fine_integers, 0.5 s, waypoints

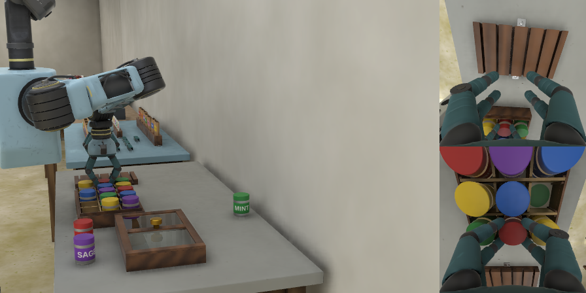R 288 142 68, 0 0 -100, -98 22 0, 24, tips 19 -20 131, 19 21 130, -19 22 130, -19 -22 130. L 339 329 106, 0 0 -100, 99 -14 0, 43, tips 19 29 131, 19 -30 131, -19 -29 131, -19 29 131. Base. Camera -191 -1530 502, 46 87 -19, 88 -47 -1
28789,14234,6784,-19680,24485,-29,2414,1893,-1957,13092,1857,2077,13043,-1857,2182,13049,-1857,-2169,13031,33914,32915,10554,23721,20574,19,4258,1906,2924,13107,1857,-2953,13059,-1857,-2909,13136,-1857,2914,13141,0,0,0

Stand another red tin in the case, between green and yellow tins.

29217,13852,8865,-19580,24579,-37,4405,1914,-3033,13086,1857,3058,13052,-1857,3182,13065,-1857,-3165,13052,33939,32953,10529,23726,20578,24,4269,1903,2918,13111,1857,-2977,13058,-1857,-2899,13143,-1857,2877,13135,2,0,1
